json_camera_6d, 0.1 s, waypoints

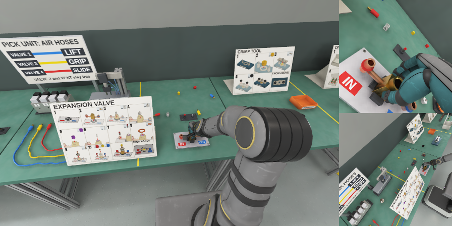R 115 112 769, 0 69 73, -11 -72 68, 24, tips 13 19 104, 17 56 105, 3 57 105. Base. Camera 680, 0 -69 -72
{"arm": {"position": [0.115, 0.112, 0.769], "rotation": [-0.993, 0.083, -0.078, -0.114, -0.721, 0.684], "gripper": 0.024, "thumb": [0.013, 0.019, 0.104], "index": [0.017, 0.056, 0.105], "middle": [0.003, 0.057, 0.105]}, "base": [0.000, 0.000, 0.000]}

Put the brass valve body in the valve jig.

{"arm": {"position": [0.114, 0.112, 0.769], "rotation": [-0.993, 0.083, -0.078, -0.114, -0.720, 0.684], "gripper": 0.010, "thumb": [0.015, 0.043, 0.097], "index": [0.017, 0.041, 0.100], "middle": [0.003, 0.050, 0.103]}, "base": [0.000, 0.000, 0.001]}
